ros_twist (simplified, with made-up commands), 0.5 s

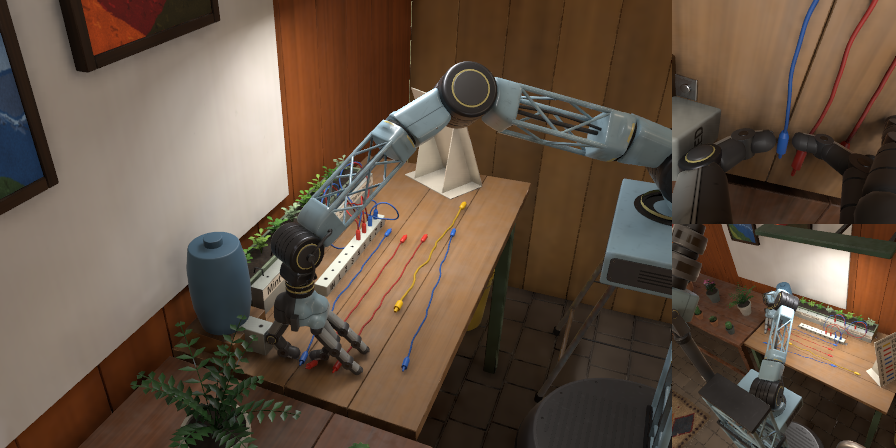R 715 525 803, -1 3 -100, -96 -27 0, 19, tips 0 -23 158, 30 125 157, 0 20 160, -30 119 162. Base. Camera 168 1403 1750, 40 -76 -51, -90 -44 -3

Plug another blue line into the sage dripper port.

twist: {linear: {x: 0.000, y: 0.000, z: 0.000}, angular: {x: 0.00, y: 0.00, z: 0.00}}
gripper: {position: 0.010}
thumb: {thumb_x: 0.000, thumb_y: 0.011, thumb_z: -0.001}
index: {index_x: 0.000, index_y: 0.000, index_z: 0.000}
middle: {middle_x: 0.000, middle_y: -0.012, middle_z: 0.000}
ring: {ring_x: 0.000, ring_y: 0.002, ring_z: 0.000}
cmd_vel: {linear: {x: 0.000, y: 0.000}, angular: {z: 0.000}}
